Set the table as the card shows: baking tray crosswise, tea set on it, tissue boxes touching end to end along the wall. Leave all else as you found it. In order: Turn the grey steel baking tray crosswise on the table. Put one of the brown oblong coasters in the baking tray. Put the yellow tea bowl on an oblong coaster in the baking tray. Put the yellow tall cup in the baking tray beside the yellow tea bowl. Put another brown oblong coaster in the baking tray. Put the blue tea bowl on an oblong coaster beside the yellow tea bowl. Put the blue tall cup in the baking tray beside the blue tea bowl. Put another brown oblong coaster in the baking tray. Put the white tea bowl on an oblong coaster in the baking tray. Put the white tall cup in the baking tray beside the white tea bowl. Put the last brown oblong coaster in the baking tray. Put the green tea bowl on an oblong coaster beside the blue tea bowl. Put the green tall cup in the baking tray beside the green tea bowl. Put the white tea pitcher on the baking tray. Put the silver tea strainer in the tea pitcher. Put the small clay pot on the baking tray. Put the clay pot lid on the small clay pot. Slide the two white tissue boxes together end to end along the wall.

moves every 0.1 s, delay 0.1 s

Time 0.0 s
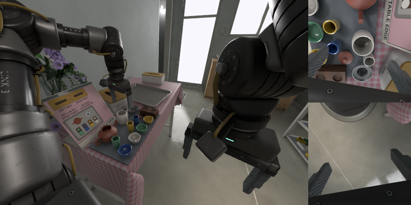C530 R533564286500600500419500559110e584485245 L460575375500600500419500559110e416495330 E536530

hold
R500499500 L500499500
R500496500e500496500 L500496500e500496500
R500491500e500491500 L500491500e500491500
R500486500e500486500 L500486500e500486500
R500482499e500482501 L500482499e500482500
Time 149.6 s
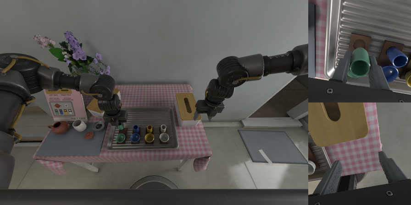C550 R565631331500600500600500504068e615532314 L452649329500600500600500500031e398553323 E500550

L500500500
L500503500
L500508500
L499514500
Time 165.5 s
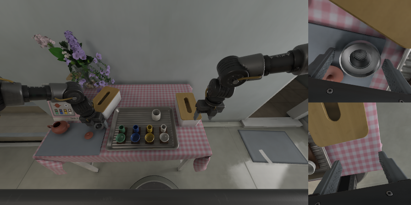C550 R565630331500600500600500504068e616531314 L414663335500600500600500500088e373559306 E500550

hold
L500499500500500500460
L500499500500500500460
L500500500500500500460
L500500500500500500460
L500500500500500500460
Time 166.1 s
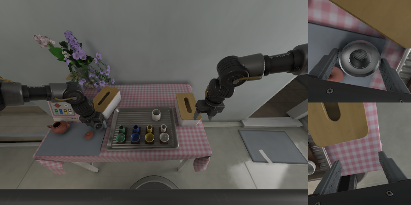C550 R565630331500600500600500504068e616531314 L414662336500600500600500500069e373559306 E500550

L500500500500500500490
L500500500500500500490
L500500500500500500490
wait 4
L501490500
L502480500
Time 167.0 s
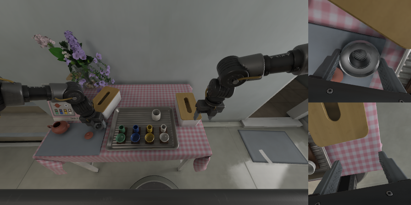C550 R565630331500600500600500504068e616531314 L414662336500600500600500500067e373559306 E500550

L508471502
L515468503e506480506
L528473506e517482516
Re500499500 L540481508e528488523
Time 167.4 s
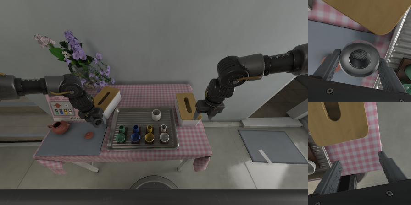C550 R565631331500600500600500504068e616532314 L418651337500600500600500500067e373554307 E500550

L550490510e538494528
L556494512
L558495512
L558497511
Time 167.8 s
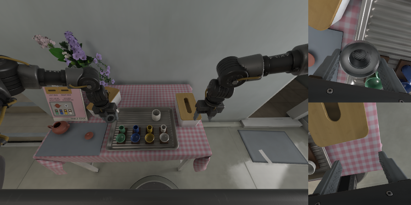C550 R565631331500600500600500504068e615531314 L439647341500600500600500500067e387551317 E500550

L559496512
L558496512
L558496512
L559497512
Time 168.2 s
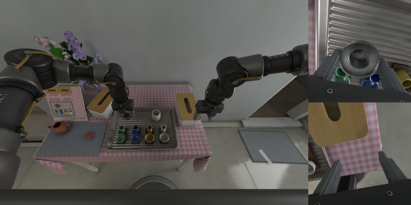C550 R565631331500600500600500504068e615531314 L462646346500600499600500500067e408552326 E500550

L559497512
L559496512e559495507
L558496512e562488502
L556496512e561491498
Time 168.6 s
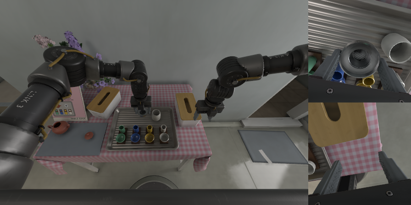C550 R565631331500600500600500504068e615531314 L487645351500600499600500500067e432552330 E500550

L546497509
L534497507
L518498504
hold
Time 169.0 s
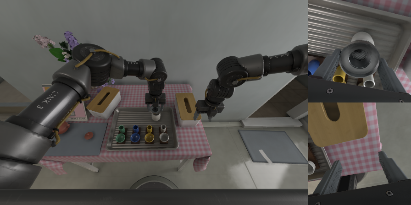C550 R565631331500600500600500504068e615531314 L504643354500600500600500500067e453550329 E500550

hold
hold
hold
L500506500
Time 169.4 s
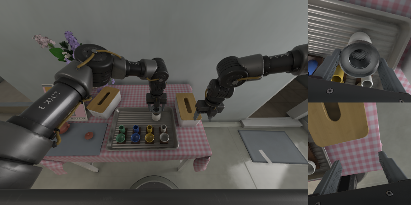C550 R565631331500600500600500504068e615531314 L504643354500600500600500500067e454550329 E500550

L500513500
L499518500
L499518500
L500514500
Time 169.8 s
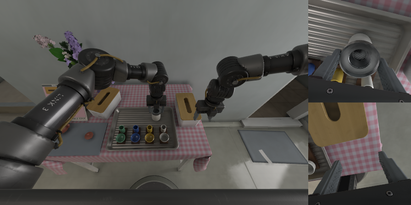C550 R565631331500600500600500504068e615531314 L504649354500600500600500500067e455553328 E500550

L500509499
hold
hold
hold
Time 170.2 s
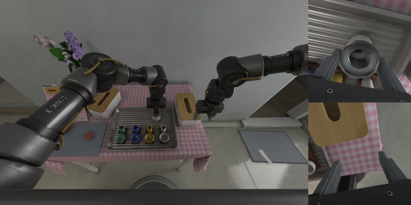C550 R565631331500600500600500504068e615531314 L504652354500600500600500500067e456556328 E500550

L500500500500500500535
hold
hold
hold
hold
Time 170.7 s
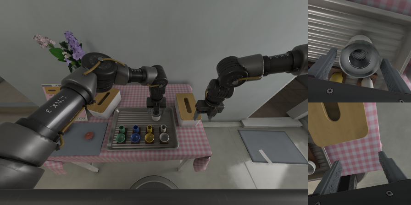C550 R565631331500600500600500504068e615531314 L504652354500600500600500500089e456556328 E500550

hold
hold
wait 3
L500490500
L500478500
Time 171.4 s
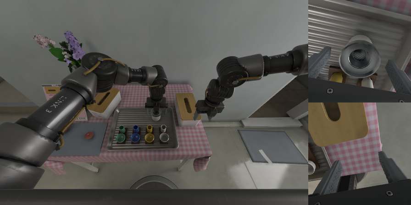C550 R565631331500600500600500504068e615531314 L504652354500600500600500500102e456556328 E500550

L499463500
L497456499
L492457499e488465500
L485464498500498500500e483464499
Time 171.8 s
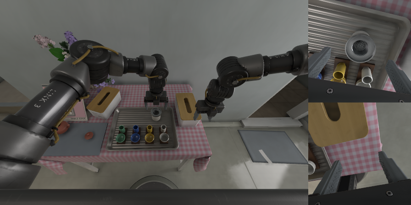C550 R565631331500600500600500504068e615531314 L504637354500600500600500500102e453547329 E500550

L473475496500495500500e472472500
L461487494499493500500
L451497493499491500500
L445504492500491500500
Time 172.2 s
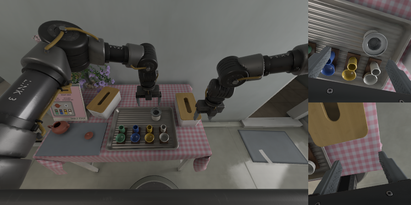C550 R565631331500600500600500504068e615531314 L491628352500600500600500507102e441536329 E500550

L443507492500490500500
L443508491499490500500
L442508491499490500500
L442508491500491500500e448502487
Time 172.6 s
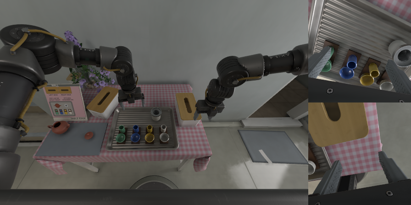C550 R565631331500600500600500504068e615531314 L468631349500600500598500521102e419538328 E500550

L441507491500490501500
L442507492500490501500
L442508491499490500500
L442508492500491500500
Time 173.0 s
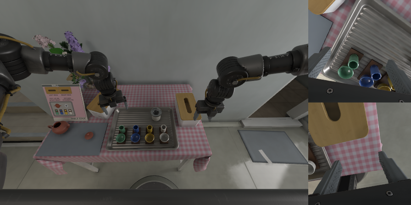C550 R565631331500600500600500504068e615532314 L444634346500600500594500535102e398539322 E500550

L443507491500491500500
L443507491500490500500e459504472
L442507491500490500500e463503471
L443507492500490500500
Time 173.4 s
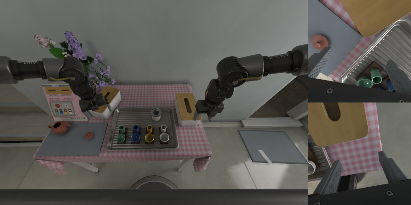C550 R565631331500600500600500504068e615532314 L421637342500600500588500547102e379542311 E500550

L443507492500490500500
L443508491500490501500
L442508491500491501500
L443507492500491500500
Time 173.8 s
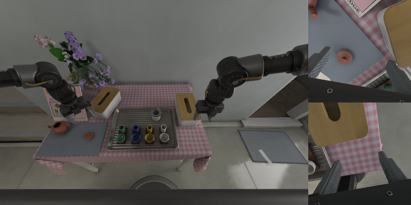C550 R565631331500600500600500504068e616531314 L397640339500600500581500559102e364544297 E500550

L442507492500490500500
L443507491500490501500
L443508491500490501500
L444507492500491500500
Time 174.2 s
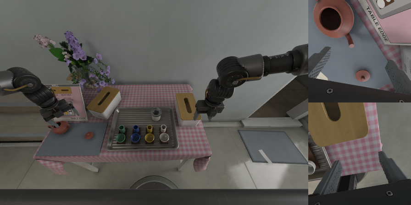C550 R565631331500600500600500504068e616531314 L374643335500600500572500569102e355547285 E500550

L454506493500492500500
L467504495500494501500
L483502497
L494500500
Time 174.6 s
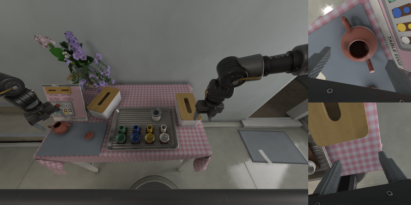C550 R565631331500600500600500504068e616531314 L356646333500600500564500577102e352550279 E500550

hold
hold
hold
L500507500
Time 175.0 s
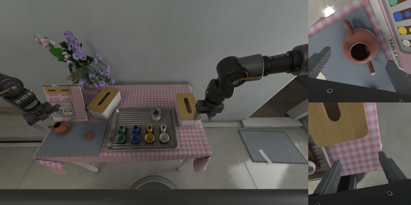C550 R565631331500600500600500504068e615531314 L356646333500600500564500577102e351550278 E500550

L501516500
L501526500
L500531501e506510509
L500531501
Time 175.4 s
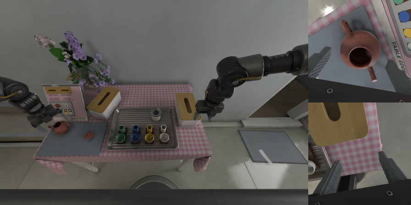C550 R565631331500600500600500504068e615531314 L356653333500600500564500577102e352552280 E500550

L500525500
L500518499
L500512499
L500506500
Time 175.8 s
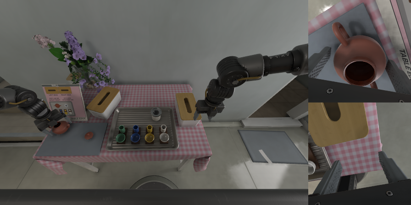C550 R565631331500600500600500504068e615531314 L356663333500600500564500577102e354556283 E500550

hold
hold
hold
L500499499500500500460
L500499500500500500460
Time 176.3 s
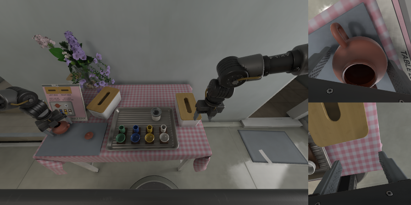C550 R565631331500600500600500504068e615531314 L356664333500600500564500577102e354557284 E500550

L500500500500500500460
L500500500500500500460
L500500500500500500490
L500500500500500500490
L500500500500500500490
hold
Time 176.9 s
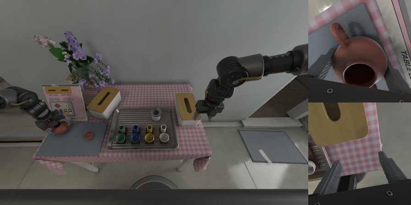C550 R565631331500600500600500504068e615531314 L356664333500600500564500577083e354557284 E500550

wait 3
L500490500
L500477500
L500462500
L501452499
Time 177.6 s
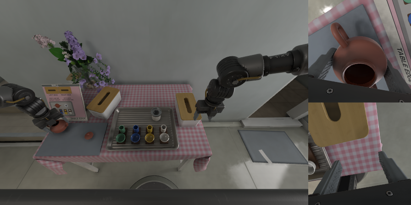C550 R565631331500600500600500504068e616531314 L356658333500600500564500577083e354555282 E500550

L501446500
L502447500
L506452501
L512459502e500481497
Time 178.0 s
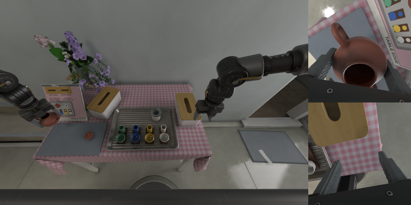C550 R565631331500600500600500504068e615531314 L356637333500600500564500577083e351547277 E500550

L523471504e504484505
L534483507
L544495508
L552503510
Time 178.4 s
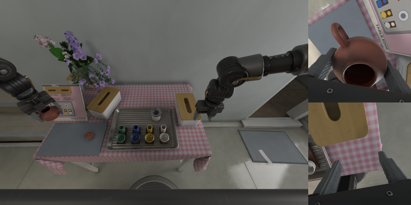C550 R565631331500600500600500504068e615531314 L367627335499600500564500577083e352541278 E500550

L556508511
L557509511e520500531
L557509510e523499532
L558509510e527500534
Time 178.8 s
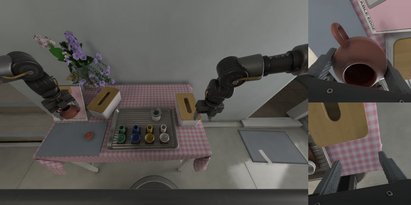C550 R565631331500600500600500504068e615531314 L389630339499600500564501577083e359541289 E500550

L557510510e529502534
L557509511
L557509511
L558509511
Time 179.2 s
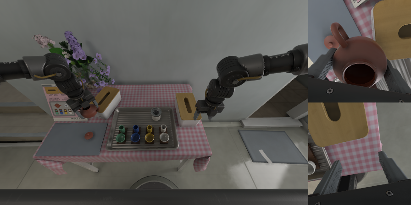C550 R565631331500600500600500504068e615531314 L412634344500600500564501577083e370542303 E500550

L557510511
L557510511501501500500
L557509511e545506527
L557509510e549506525
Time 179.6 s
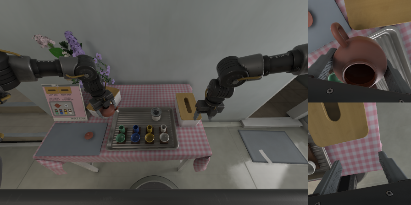C550 R565631331500600500600500504068e615531314 L436639348499600500565500576083e387545317 E500550

L557509510e549507522
L556509510e550508519
L545507509
L534504507500500499500
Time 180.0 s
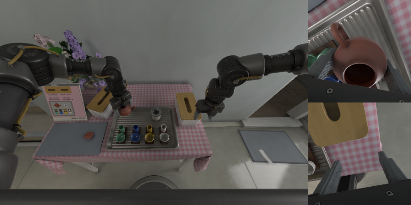C550 R565630331500600500600500504068e615531314 L459642352499600500565500576083e407548326 E500550

L517503502
hold
L500499500
hold
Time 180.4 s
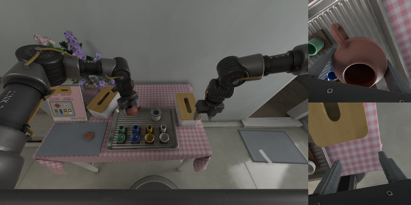C550 R565631331500600500600500504068e615531314 L465644354500600500565500576083e416550328 E500550

hold
L500505500
L499513500
L499523500
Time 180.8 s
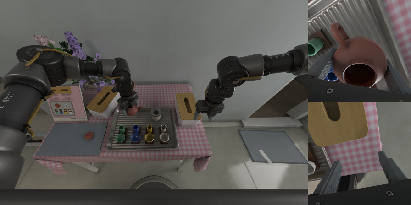C550 R565631331500600500600500504068e615531314 L465645354500600500565500576083e416550328 E500550

L500530500
L500532500
L500531499
L500524500
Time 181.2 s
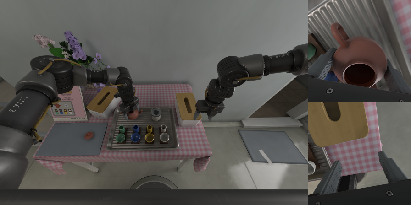C550 R565631331500600500600500504068e615531314 L465657354500600500565500576083e418558328 E500550

L500518500
L500511500
L500507499
hold
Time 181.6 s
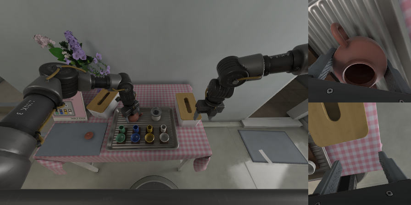C550 R565631331500600500600500504068e615531314 L465664354500600500565500576083e419564328 E500550

hold
hold
L500500500500500500513
hold
hold
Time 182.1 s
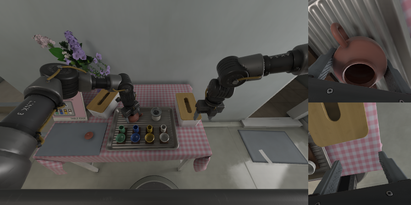C550 R565631331500600500600500504068e615531314 L465664354500600500565500576090e419565328 E500550

hold
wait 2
L500491500
L499480500
L499467500e494474501
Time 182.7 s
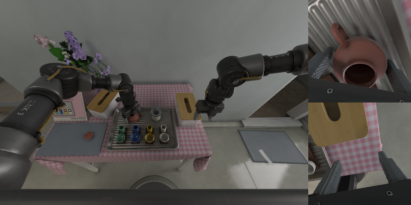C550 R565631331500600500600500504068e615531314 L465664354500600500565500576096e419564328 E500550

L498459498
L494458497500501500500
L489465494500503500500
L479475490500506500500
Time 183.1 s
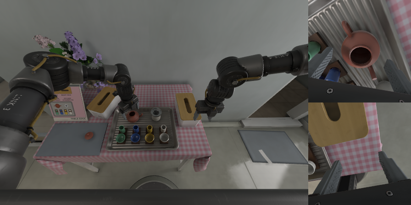C550 R565631331500600500600500504068e615532314 L464649353500600500565500576096e415554328 E500550

L470484485499510500500
L461494480499513500500
L456500477500515500500
L453504476500515500500
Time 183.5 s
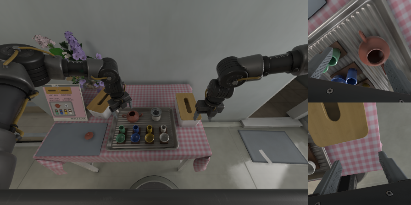C550 R565631331500600500600500504068e615532314 L453642347500600500574500567096e402548324 E500550

L452505476499515500500e456498477
L451506475499515500500e459496475
L452506475500515500500e459498472
L453505475500514500500e459502469
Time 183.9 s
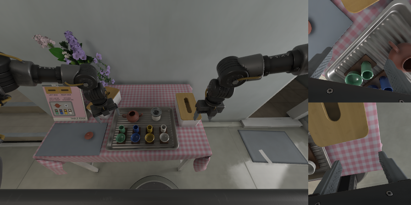C550 R565631331500600500600500504068e615531314 L433643338500600500587500549096e384547315 E500550

L452506475500515500500e460503466
L451505476500515500500
L453505477500514500500
L462504480500511501500
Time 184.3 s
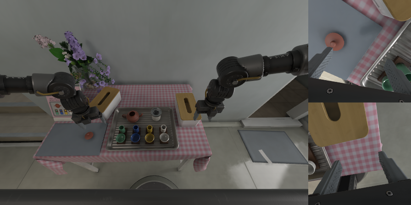C550 R565631331500600500600500504068e615531314 L414646328501600500595499530096e367547301 E500550

L474503486500508501500
L486502492500505500500
hold
hold
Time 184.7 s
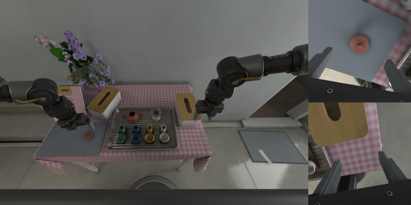C550 R565631331500600500600500504068e616531314 L402647322500600500598500517096e359549291 E500550

hold
L500506500499500501460
L500513500500500501460
L500521500500500500460
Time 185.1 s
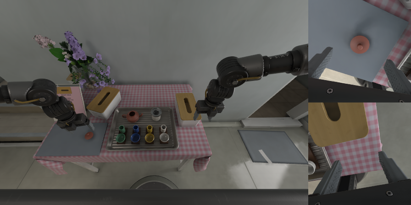C550 R565631331500600500600500504068e615531314 L402648322500600500599500517096e359549291 E500550

L500525500500500500460
L500525500500500500460
L501521500500500500471
L500515499
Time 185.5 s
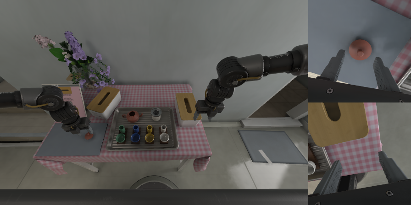C550 R565631331500600500600500504068e615531314 L402657322500600500599500517047e360555293 E500550

L500510500
L500505500
hold
hold
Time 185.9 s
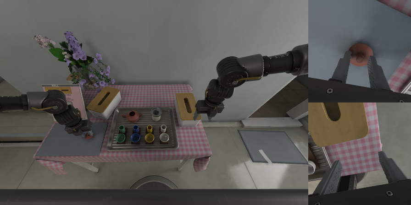C550 R565631331500600500600500504068e615531314 L402662321500600499599500517032e361557294 E500550

hold
L500499500501500500468
hold
hold
hold
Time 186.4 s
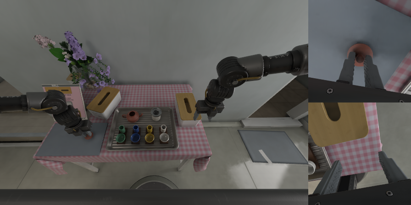C550 R565631331500600500600500504068e615531314 L402662322500600500599500517014e361557293 E500550

hold
hold
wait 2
L501491500
L503482501e500487501
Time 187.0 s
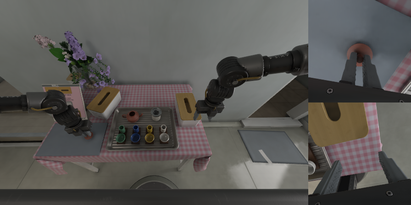C550 R565631331500600500600500504068e615531314 L402662321500600500599500517013e361557293 E500550

L510473505
L520471510499501500500
L533476517499503500500
L543484522499504500500
